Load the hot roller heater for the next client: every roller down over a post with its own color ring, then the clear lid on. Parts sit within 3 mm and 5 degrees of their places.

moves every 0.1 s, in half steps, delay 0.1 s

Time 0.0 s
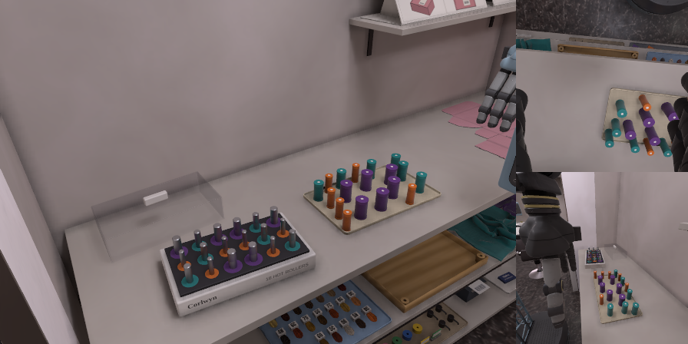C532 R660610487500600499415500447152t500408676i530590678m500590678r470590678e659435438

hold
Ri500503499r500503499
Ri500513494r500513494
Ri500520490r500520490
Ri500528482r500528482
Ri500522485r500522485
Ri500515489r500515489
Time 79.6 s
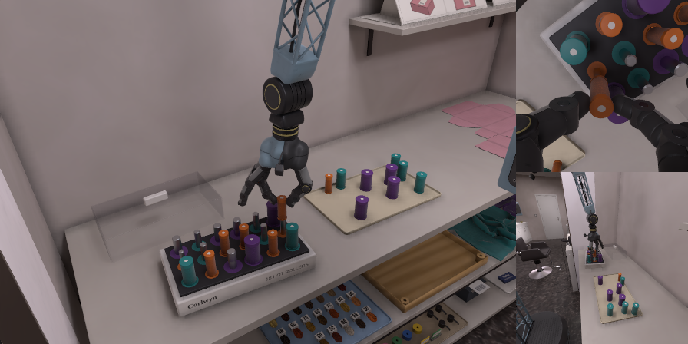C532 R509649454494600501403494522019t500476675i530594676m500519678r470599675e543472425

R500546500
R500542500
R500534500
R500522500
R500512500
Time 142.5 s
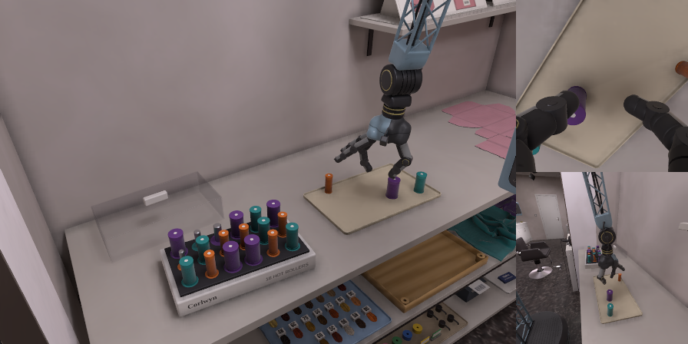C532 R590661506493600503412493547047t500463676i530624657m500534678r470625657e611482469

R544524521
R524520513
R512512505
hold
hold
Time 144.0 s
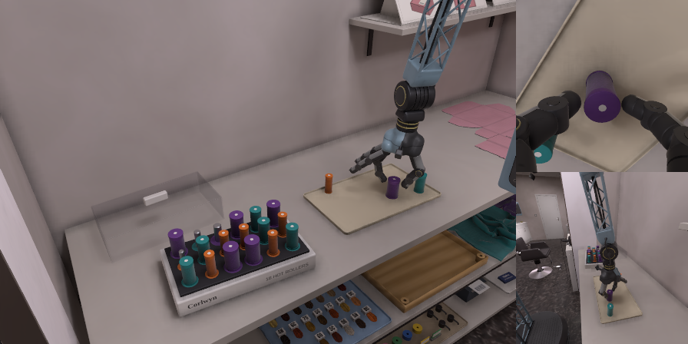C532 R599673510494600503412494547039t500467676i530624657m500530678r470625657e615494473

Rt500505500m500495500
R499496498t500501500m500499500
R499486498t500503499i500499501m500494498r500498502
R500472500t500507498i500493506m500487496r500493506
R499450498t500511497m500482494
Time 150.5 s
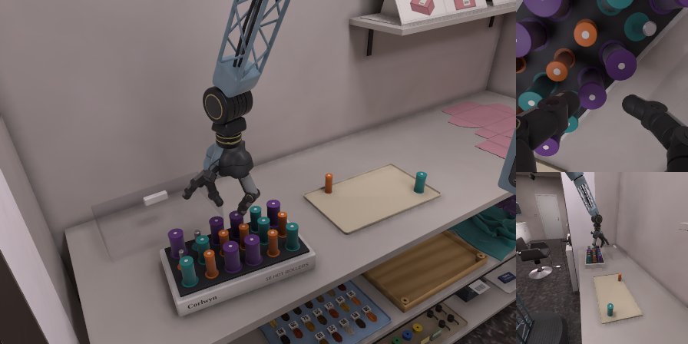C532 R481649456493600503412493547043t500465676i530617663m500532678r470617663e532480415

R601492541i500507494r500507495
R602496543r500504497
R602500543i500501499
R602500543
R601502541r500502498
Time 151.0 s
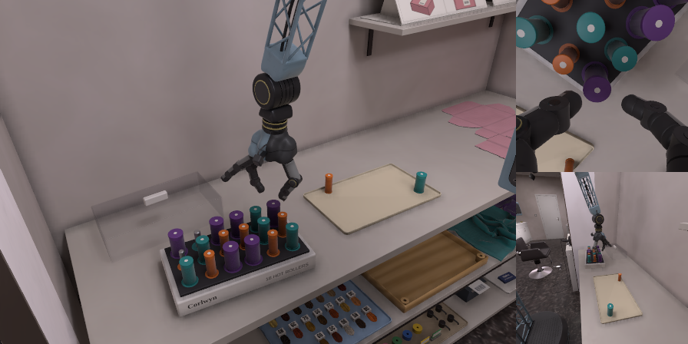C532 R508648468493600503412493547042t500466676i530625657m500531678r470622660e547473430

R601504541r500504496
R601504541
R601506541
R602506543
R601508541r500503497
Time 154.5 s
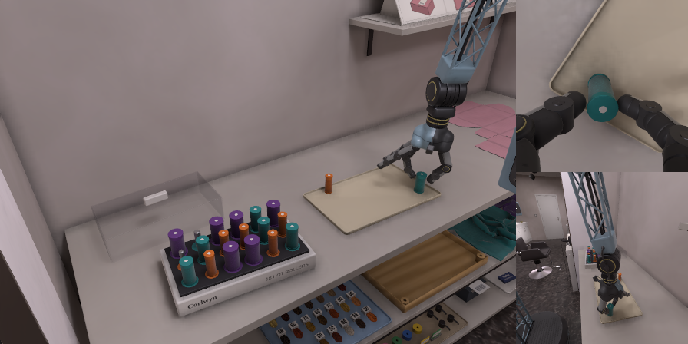C532 R622674515494600503412493547030t500472676i530624657m500526678r470619662e634495475

R500496500t500501500m500499500
R500484500t500504499i500498502m500493498r500505496
R499468498t500508497i500493506m500486495r500501499
R496446497t500512496i500493506m500481493r500496503
R486432494i500492506m500483494r500492506
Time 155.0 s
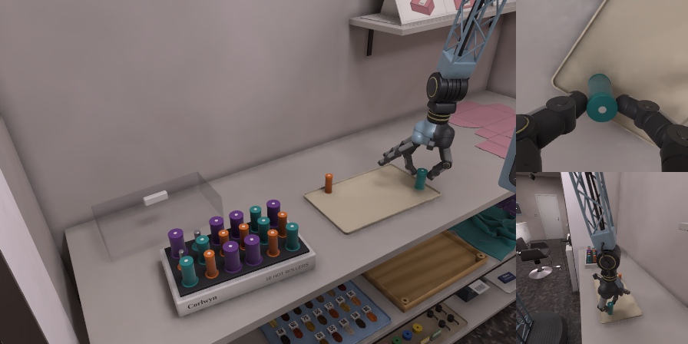C532 R621667515494600503412493547027t500473676i530620661m500524678r470617664e634489473

R455428482t500512496i500492506m500482494r500493505
R427436470499498498500i500492506r500497502
R405448462i500492505r500499500
R399460459i500492505
R396470458498498501500i500492505
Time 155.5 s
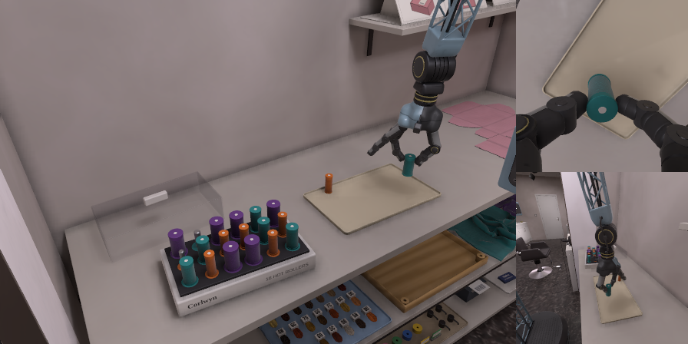C532 R602652507494600503412494546026t500474676i530608670m500523678r470604673e618473467

R396474458i500492505r500504497
R395476456i500492504r500505497
R394480454500498500500
R395482456
R394484459i500496502
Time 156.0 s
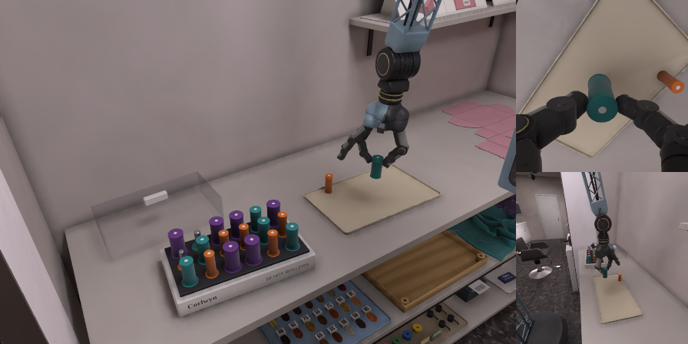C532 R574646495494600503411493545026t500474676i530598675m500523678r470607671e596467459

R394486457498498501500
R393488455
R394488457500498500500
R394488457
R394490454500498500500
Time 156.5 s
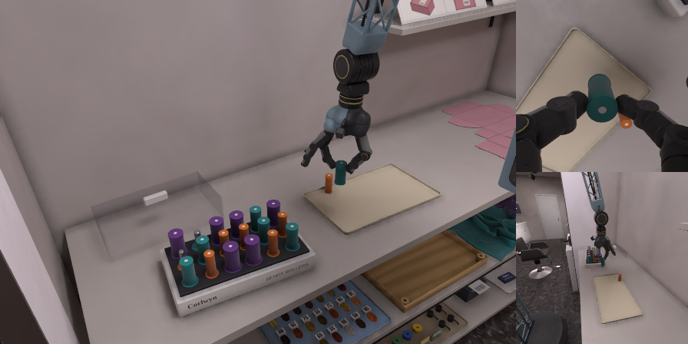C532 R546642483494600503410494544026t500474676i530595677m500523678r470608671e574465447

R394492454
R395492456501498502500
R394492457
R395494456500498500500
R394494457500498500500
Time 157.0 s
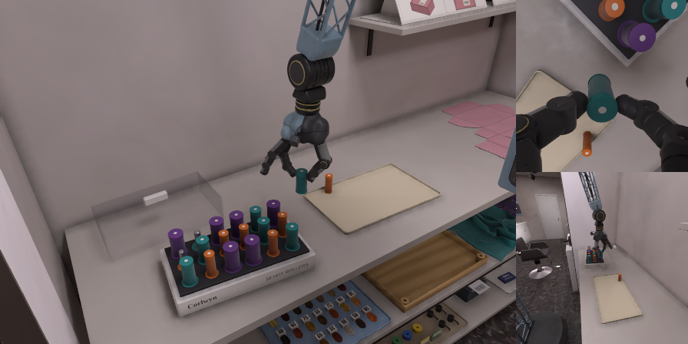C532 R518641471494600503410493542026t500474676i530594677m500523678r470608671e555466433

R394494454
R394496454
R395498456501498502500
R394498457e441524440
R394498457500498500500e443528439
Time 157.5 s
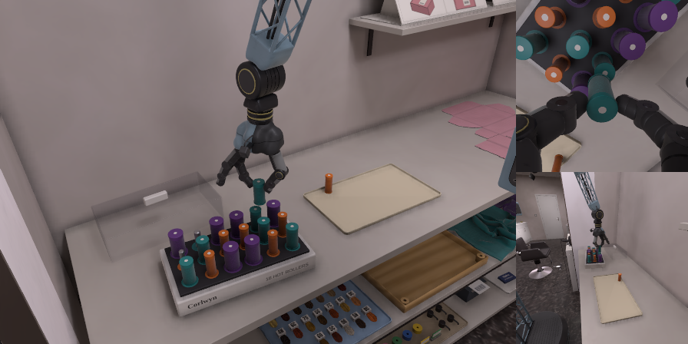C532 R489640460494600503409493541026t500474676i530594677m500523678r470608671e539471418

R394500454
R395502456501498502500
R398504457501498502500
R411506462
R427508470
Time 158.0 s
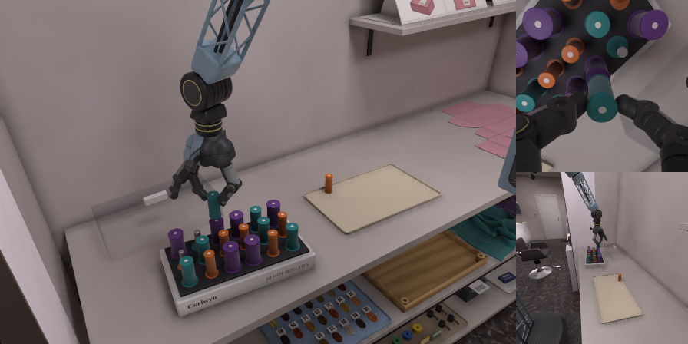C532 R462641448494600503409494540026t500474676i530594677m500523678r470608671e526481405

R451508482501498502500
R472508489
R487502496
R496500497
hold
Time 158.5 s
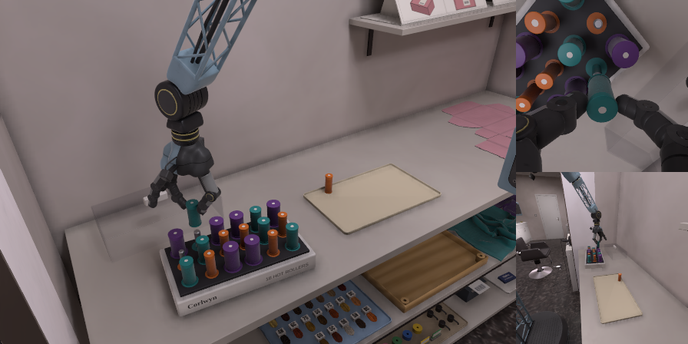C532 R454642444494600503408493539026t500474676i530594677m500523678r470608671e523485402

hold
hold
hold
R500514500
R502526499
R502532499499500498500
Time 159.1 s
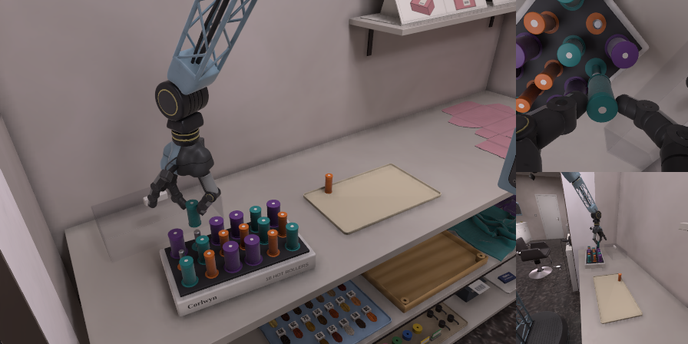C532 R454644444494600503408493539026t500474676i530594677m500523678r470608671e523488402

R500526500
R500532500
R501542502
R501546502
R502544499
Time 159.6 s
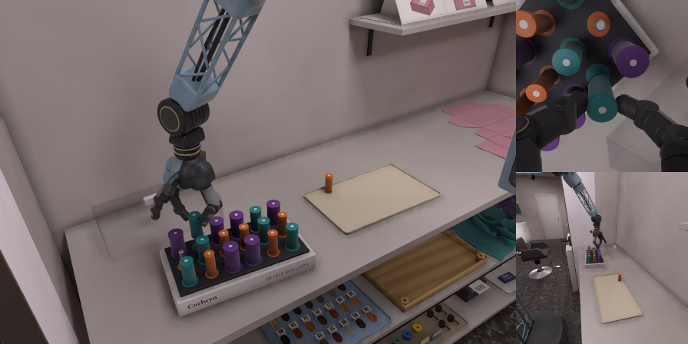C532 R454654445495600503408494539026t500474676i530594677m500523678r470608671e521496404

R500532500501500502500
R500522500
R500510500
hold
hold
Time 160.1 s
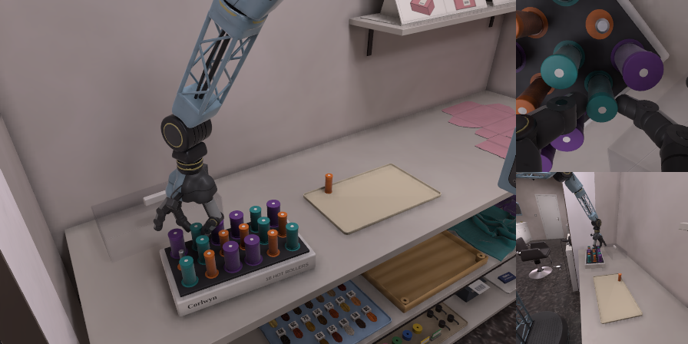C532 R454661444494600503408494539026t500474676i530594677m500523678r470608671e520500404

R500502500t500509497m500487496
Rt500503499m500496499
Rt500499500m500501500
R500500500
R500498500t500499500
R500494500t500499500m500501500
R501482502t500497500m500503500
R504466503t500494500i500510495m500506500r500506496
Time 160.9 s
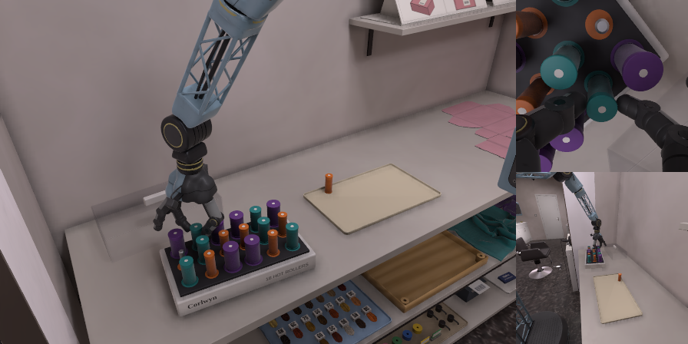C532 R454660444494600503408494539031t500471676i530594677m500526678r470608671e520499404

R521452514t500495500i500517491r500507495
R539450530t500501500i500523486m500500499
R563462549i500519487m500498500r500511491
R578476562
R587488566i500508493r500509493e539470552
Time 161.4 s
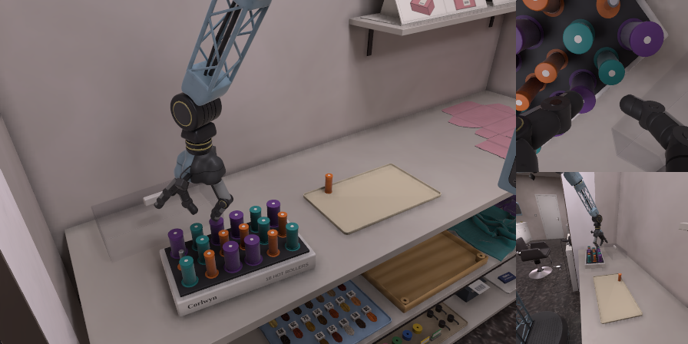C532 R464649452494600503408493539036t500469676i530618663m500528678r470616665e527487411

R588494568r500509492
R589500567r500505496
R588502568r500503497
R588504568i500501499
R587508566r500501499
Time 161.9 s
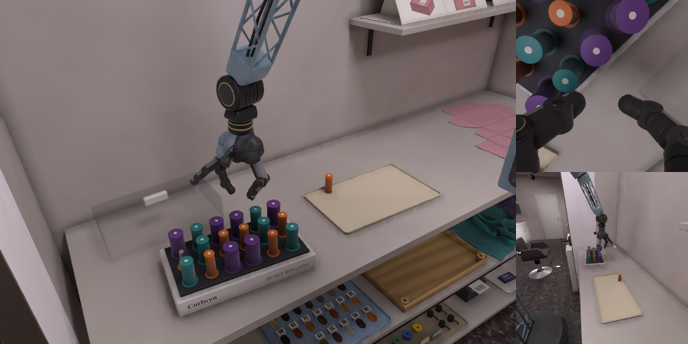C532 R487648470494600503408493539034t500470676i530624657m500528678r470623659e540482427

R587510566r500504497
R588512568
R588512568r500502498
R587514566
R587516566
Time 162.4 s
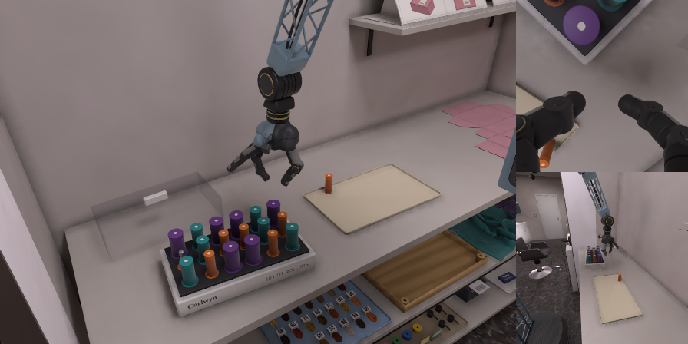C532 R511651489494600503408493539034t500470676i530625657m500528678r470625657e555483443

R585518567
R585520567
R585522567
R584526565
R582530562e555532542
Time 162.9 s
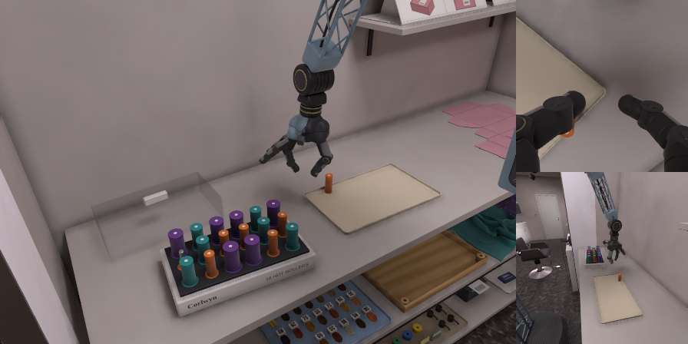C532 R533657507494600502408494539034t500470676i530625657m500528678r470625657e572488457

R572530555e547532535
R560530544
R538526530
R524522517
R511510508
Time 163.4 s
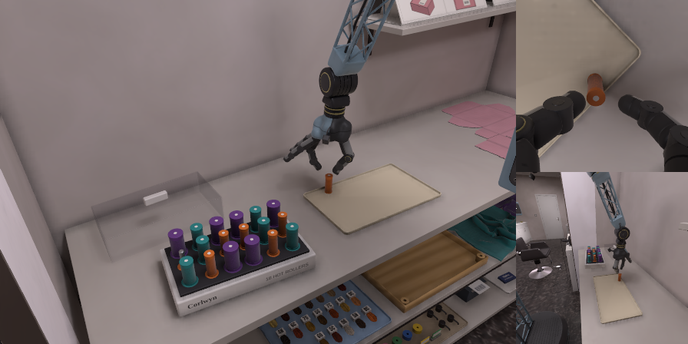C532 R549665518494600502408494539034t500470676i530625657m500528678r470625657e581496464

hold
hold
R500518500
R501536502
R500538500
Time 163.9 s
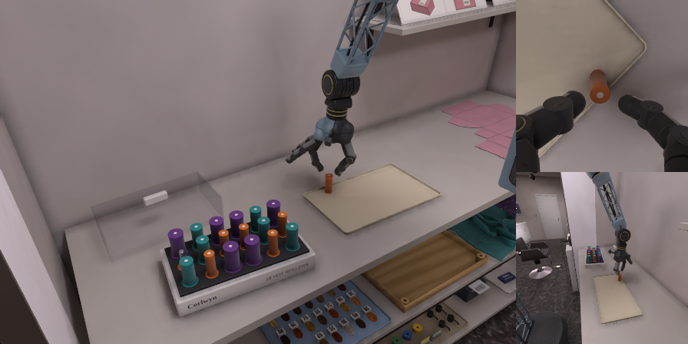C532 R550668519494600502408494539034t500470676i530625657m500528678r470625657e581500465

R500526500t500502500m500498500
R499516498t500505500m500495500
R501508502t500505500
Rt500505500m500495500
R500502500t500505500m500495500
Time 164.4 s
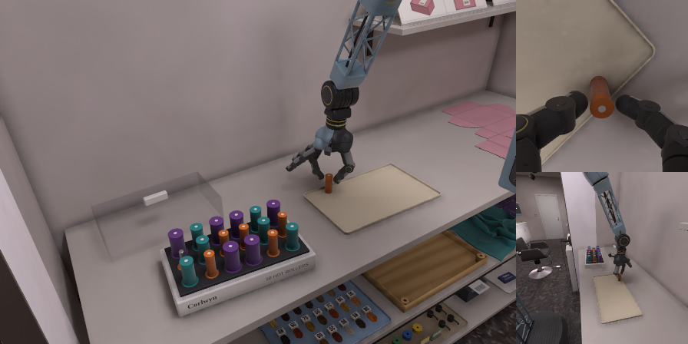C532 R550674519494600502408494539026t500474676i530625657m500524678r470625657e581504466

Rt500505500m500495500
R500496500t500501500m500499500
R500486500t500504498i500498502m500493497r500498502
R500470500t500508497i500493506m500486495r500493506
R498448496t500511496m500482493
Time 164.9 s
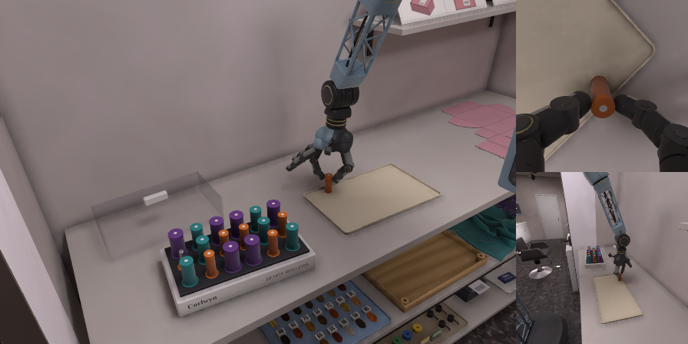C532 R550672519494600502408494539021t500477676i530624658m500521678r470624657e581501465

R491430491i500492506r500493506
R471426474t500512496i500492506r500492506
R450430453i500492506m500483494r500492506
R431442438i500492505r500492506
R423454431t500511496i500492505r500492505
